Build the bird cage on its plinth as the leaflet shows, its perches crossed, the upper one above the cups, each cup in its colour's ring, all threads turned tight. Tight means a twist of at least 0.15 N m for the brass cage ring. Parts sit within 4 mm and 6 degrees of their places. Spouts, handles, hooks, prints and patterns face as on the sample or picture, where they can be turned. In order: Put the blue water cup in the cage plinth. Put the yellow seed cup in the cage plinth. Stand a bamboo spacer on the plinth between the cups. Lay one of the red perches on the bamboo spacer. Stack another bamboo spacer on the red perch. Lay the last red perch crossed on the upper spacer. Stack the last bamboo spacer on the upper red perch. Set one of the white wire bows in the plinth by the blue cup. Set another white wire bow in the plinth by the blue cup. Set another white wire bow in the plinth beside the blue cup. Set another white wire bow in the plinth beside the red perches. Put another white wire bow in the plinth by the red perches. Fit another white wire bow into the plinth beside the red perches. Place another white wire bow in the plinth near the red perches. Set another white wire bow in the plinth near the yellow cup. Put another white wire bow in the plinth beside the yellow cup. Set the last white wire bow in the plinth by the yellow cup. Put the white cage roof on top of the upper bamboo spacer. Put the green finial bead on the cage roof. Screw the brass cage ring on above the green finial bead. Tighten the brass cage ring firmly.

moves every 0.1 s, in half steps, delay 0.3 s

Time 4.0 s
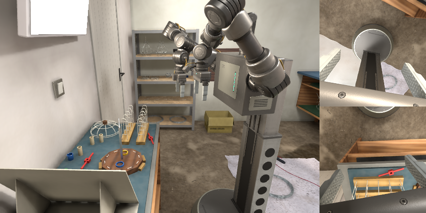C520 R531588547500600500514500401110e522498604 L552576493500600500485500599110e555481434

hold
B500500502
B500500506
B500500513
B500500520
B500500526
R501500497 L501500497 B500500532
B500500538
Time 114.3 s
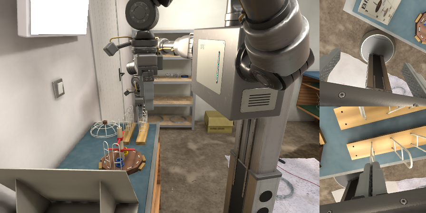C520 R473618529500600500504500600003e495520578 L492545382500600500481500598110e517456327

R498430454500486500500
R493436427502482499500
R490446406502478499500e418458430
R487458393502476499500e407458411
R488464391500476500500e413446401
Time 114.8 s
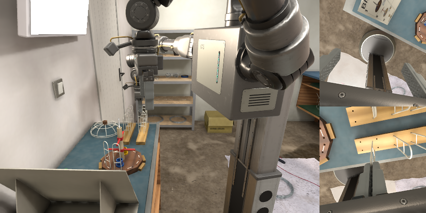C520 R472605522499600500496500600003e490514575 L492545382500600500481500598110e517456327

R487468389500478500500e418446395
R489470388498476501500e428454387
R489472388497476499500e440468392
R489474388499476498500e447474392
R487482389500476500500e454480388
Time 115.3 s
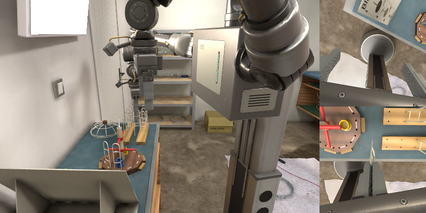C520 R469596495499600501477499597003e469502550 L492545382500600500481500598110e517456327

R488488386500476500500e459486385
R488502386498476501500e466498385
R490514390498478501500e471510389
R492538402498480501500e476530398
R493554418500482500500
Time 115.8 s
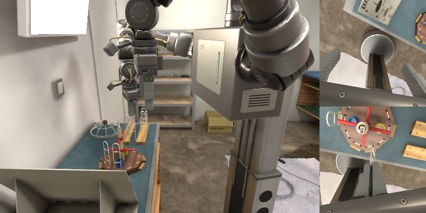C520 R466592467500600501457499590003e458497522 L492545382500600500481500598110e517456327

R495570440500486500500
R495568461498492501500
R499554482498496501500
R500532496
R501514502
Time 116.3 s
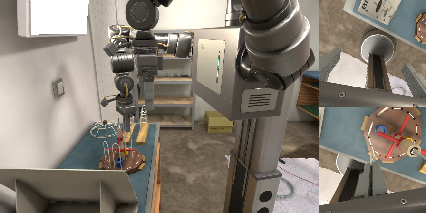C520 R465605449500600500445500584003e454508501 L492545382500600500481500598110e517456327

hold
R500500500
hold
hold
R500508500497500499500
R503516501497498499500
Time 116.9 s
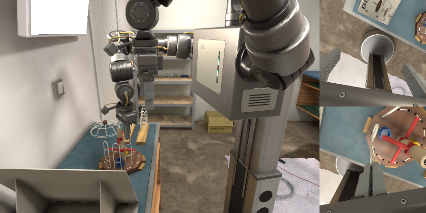C520 R465609448499600500445500583003e454511500 L492545382500600500481500598110e517456327

R501524502497496499500
R501526502
R500524500500496500500
R502520499500496500500
R501514497500496500500
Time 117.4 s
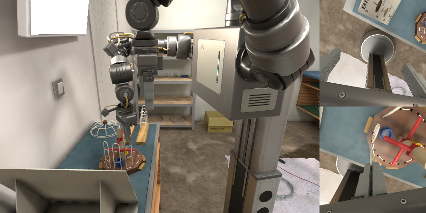C520 R465613448500600498443501582003e454515501 L492545382500600500481500598110e517456327

R500508500
R500504500500498500500
hold
hold
R500500500500500500500
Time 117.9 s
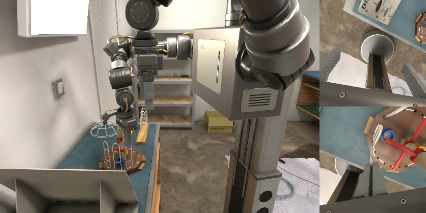C520 R465616448500600499442501581003e453517501 L492545382500600500481500598110e517456327

hold
hold
hold
R500500500500500500529
hold
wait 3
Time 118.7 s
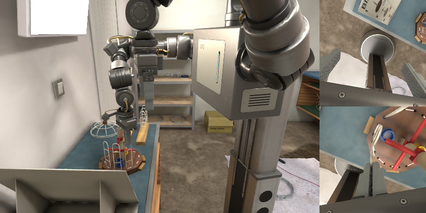C520 R465616448500600499442501581015e453517501 L492545382500600500481500598110e517456327

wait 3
R500482504500498500500
R503464512
R503446533500504500500
R506442557500508500500
R503448582500516500500
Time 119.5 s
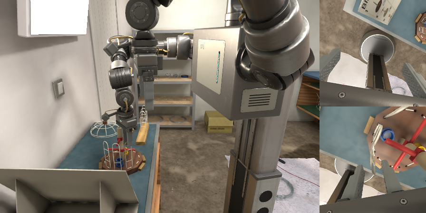C520 R465614448500600499441501581032e454515502 L492545382500600500481500598110e517456327

R501466602500520500500
R493482614502526499500e527480615
R487490615502526499500e534486615
R479494613502526499500e541494611
R472498613502526499500e548500611
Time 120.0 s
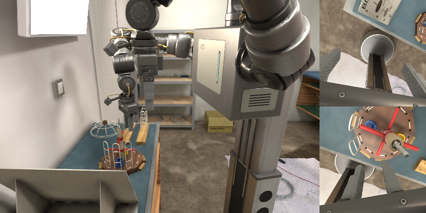C520 R465603466500600498450501587032e457507524 L492545382500600500481500598110e517456327

R468500610500526500500e554502605
R466502611500526500500
R464504610501526502500
R466508611503526501500
R468514610503528501500
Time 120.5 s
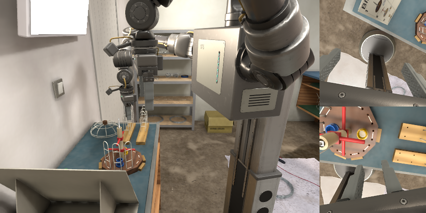C520 R459602494500600499471501596032e469506551 L492545382500600500481500598110e517456327

R473522607502526499500
R478536595502524499500e540522544
R481548581500522500500e530524531
R488554554501518502500e513522513
R493554532501512502500e503522505
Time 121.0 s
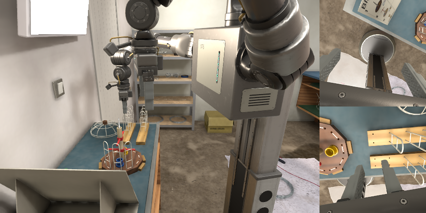C520 R451606520500600499493501600032e482511567 L492545382500600500481500598110e517456327

R498542513e497518499
R499526503e498516497
hold
hold
hold
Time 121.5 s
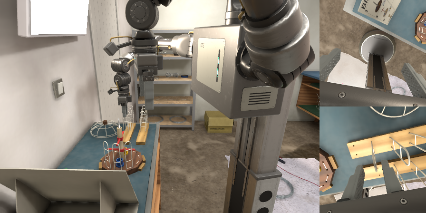C520 R449617531500600500504500600032e483516569 L492545382500600500481500598110e517455327

hold
hold
R500500500500500500468
hold
hold
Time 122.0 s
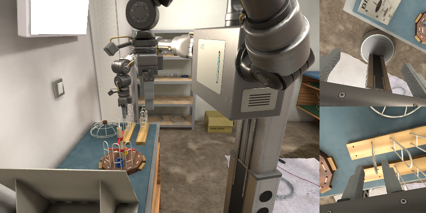C520 R449618531500600500504500600032e483516569 L492545382500600500481500598110e517456327

hold
hold
hold
hold
hold
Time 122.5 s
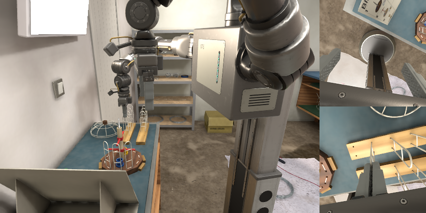C520 R449618531500600500504500600003e484516569 L492545382500600500481500598110e517456327

R499478498500502500500
R500454496500506500500
R496428486500514500500
R492418472500524500500
R483420448502534499500
R474434429502540499500
R466450413500542500500e446466437
R464464405500542500500
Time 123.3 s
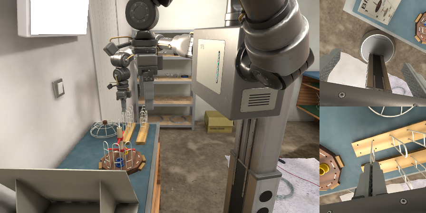C520 R448604527499600500516501599003e483509568 L492545382500600500481500598110e517456327

R465472402500540500500
R466476401499542498500e446468414
R470478399498542501500e451468410
R472480398498542501500e455476410
R477486395500542500500
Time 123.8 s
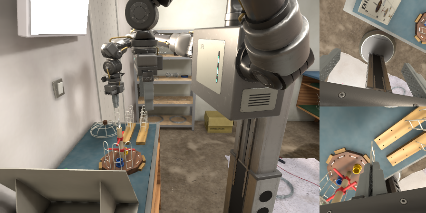C520 R440594505500600501549499587003e470502550 L492545382500600500481500598110e517456327

R479492396500542500500
R486504394500542500500e466498404
R488518398498542501500e470502404
R493540411500542500500e475518415
R497558425500542500500
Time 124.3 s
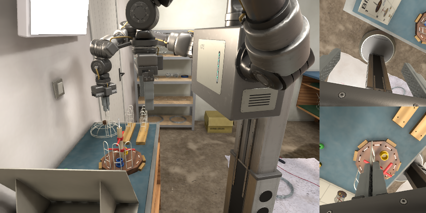C520 R434590480500600500577500564003e460499527 L492545382500600500481500598110e517456327

R500574449500538500500
R500572469499532503500
R500558488498522501500
R501536497498512501500
R500516500
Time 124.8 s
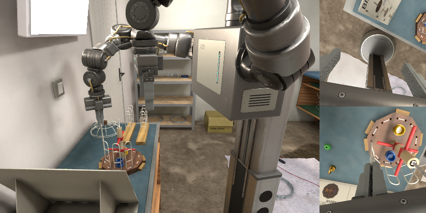C520 R433603461500600501594499535003e455509511 L492545382500600500481500598110e517456327

hold
R502500499
R502500499502500499500
hold
hold
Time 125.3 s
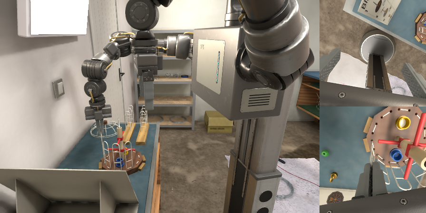C520 R433609460500600500596500527003e454513510 L492545382500600500481500598110e517456327

R501508502499500503500
R500516500
R500524500501498502500
R500526500500496500500
R500524500500496500500
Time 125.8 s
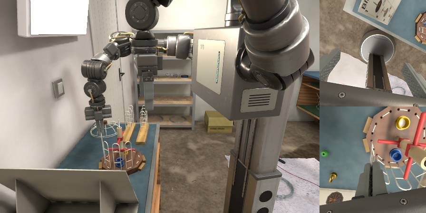C520 R433610460499600500596501527003e454514510 L492545382500600500481500598110e517456327

R500520500500496500500
R500512500500496500500
R500508500500496500500
hold
hold
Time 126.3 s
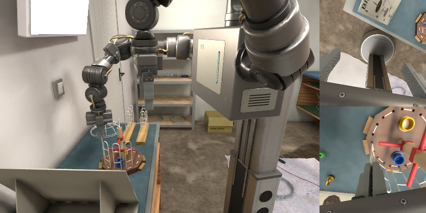C520 R433616460499600501595501530003e454517509 L492545382500600500481500598110e517456327

hold
R498500501500500500500
hold
hold
R500500500
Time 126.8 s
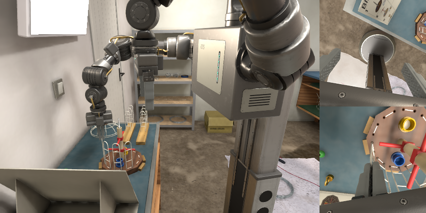C520 R433616460499600501595501531003e454517509 L492545382500600500481500598110e517456327

R500500500500500500529
hold
hold
hold
hold
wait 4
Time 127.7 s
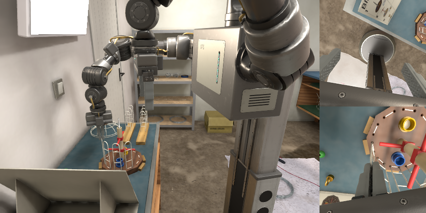C520 R433616460499600500595501530012e454517509 L492545382500600500481500598110e517456327

hold
R502484499500498500500
R503464501
R508438505
R514422512
R522410522
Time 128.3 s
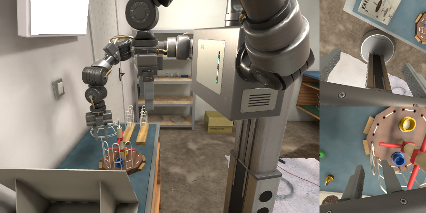C520 R433614460499600500595501531032e454515509 L492545382500600500481500598110e517456327

R529408529e516430542
R536408537e523414542
R539410537e528414544
R539418535502502499500
R535430528e527440533
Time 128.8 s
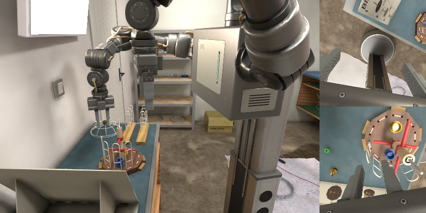C520 R437595464499600500595501531032e457499518 L492545382500600500481500598110e517456327

R524448521e523446519
R513468513e517460513
R505486504
hold
hold
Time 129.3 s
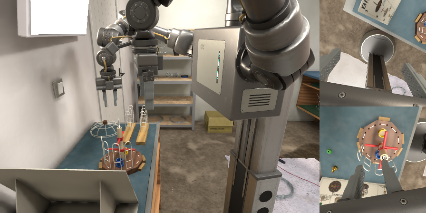C520 R445577472499600501595501530032e463485526 L492545382500600500481500598110e517456327

R500500500
hold
B500500497
B500500491
B500500486
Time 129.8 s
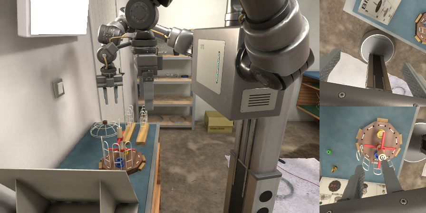C520 R445576472499600501595500531032e463484525 L492545382500600500481500598110e517456327

B500500489
B501500489
B503500480
B506500464
R499500503 L498500501 B508500449
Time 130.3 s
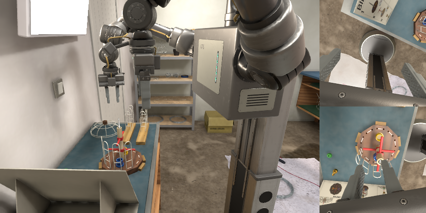C520 R447576477499600501596500527032e466484529 L490545385500600500484500599110e513456329

L495500508 B510499438
R499502510 B512499430
B512499426
B512499428
B511499430
